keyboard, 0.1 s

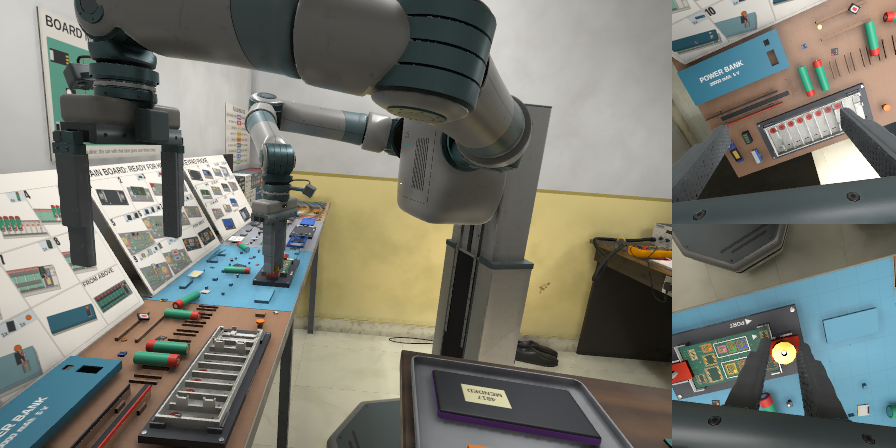R -132 306 869, 0 100 0, -42 0 -91, 31. L -244 137 449, 1 100 0, 28 0 96, 128. Base. Camera 352, 2 21 98, 100 -7 0

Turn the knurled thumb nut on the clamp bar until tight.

R> q12
